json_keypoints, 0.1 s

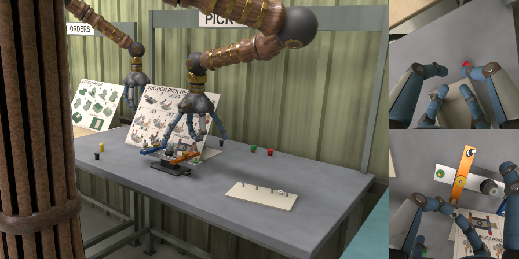R 476 -154 122, 0 0 -100, 49 87 0, 12, tips 0 -16 163, 122 0 174, 0 16 163, -121 0 174. L 686 396 138, 0 0 -100, 93 36 0, 42, tips 0 31 179, 31 0 178, 0 -30 179, -30 0 179. Base. Camera -524 -940 507, 76 60 -26, 63 -78 3
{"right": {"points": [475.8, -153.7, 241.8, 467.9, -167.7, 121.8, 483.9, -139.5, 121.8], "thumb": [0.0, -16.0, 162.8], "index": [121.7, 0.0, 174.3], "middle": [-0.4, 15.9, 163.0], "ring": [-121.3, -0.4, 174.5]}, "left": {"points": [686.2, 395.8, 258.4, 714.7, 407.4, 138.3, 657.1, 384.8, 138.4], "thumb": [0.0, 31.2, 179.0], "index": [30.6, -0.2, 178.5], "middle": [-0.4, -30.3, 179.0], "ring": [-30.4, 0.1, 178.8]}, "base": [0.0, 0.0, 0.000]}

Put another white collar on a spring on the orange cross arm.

{"right": {"points": [475.5, -155.0, 235.7, 470.6, -163.6, 115.7, 480.5, -146.2, 115.7], "thumb": [0.0, -12.7, 160.7], "index": [121.8, 0.0, 174.3], "middle": [-0.3, 10.9, 160.1], "ring": [-121.4, -0.4, 174.5]}, "left": {"points": [686.1, 395.6, 258.5, 714.7, 407.4, 138.5, 657.0, 384.8, 138.5], "thumb": [0.0, 31.6, 179.0], "index": [31.0, -0.8, 178.7], "middle": [-0.8, -30.7, 179.1], "ring": [-30.4, -0.1, 179.2]}, "base": [0.1, 0.0, 0.000]}
